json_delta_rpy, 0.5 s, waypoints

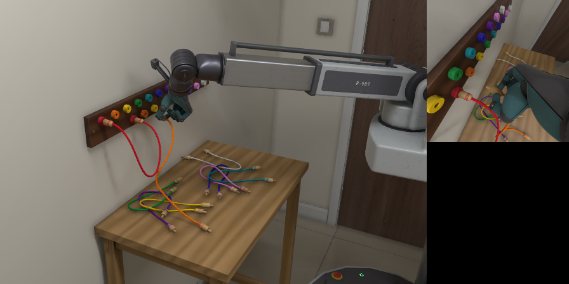R 720 389 278, 48 28 -83, -5 -94 -34, 0, tips 19 36 105, 19 59 103, 7 32 70, -8 29 64, -17 31 56. Base. Camera 68 1472 784, 37 -83 -42, -91 -41 1

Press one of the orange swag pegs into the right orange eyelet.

{"arm": {"position": {"x": 38.3, "y": -27.6, "z": -14.2}, "rotation": {"roll": -0.1, "pitch": -0.1, "yaw": 0.0}, "thumb": {"thumb_x": 2.0, "thumb_y": 21.0, "thumb_z": -17.1}, "index": {"index_x": 3.9, "index_y": -17.9, "index_z": -11.9}, "middle": {"middle_x": 0.0, "middle_y": -0.5, "middle_z": -1.5}, "ring": {"ring_x": -0.5, "ring_y": -0.5, "ring_z": -2.5}, "little": {"little_x": 0.0, "little_y": 0.0, "little_z": -1.5}}}
